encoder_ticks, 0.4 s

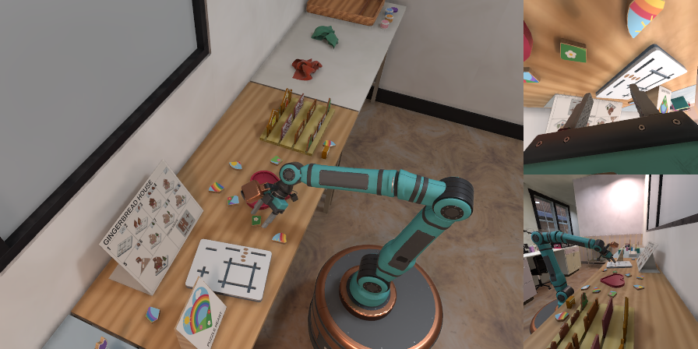R joints 13 -18 121 39 56 -70, 569 7 104, 49 43 -76, -65 76 1, 66. Base. Camera 454 975 1453, 7 -66 -75, -99 -12 1
2191,1847,3428,2493,2687,1257,66,0,0,2048

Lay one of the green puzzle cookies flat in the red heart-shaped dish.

2304,1912,3455,2649,2739,978,66,0,0,2048
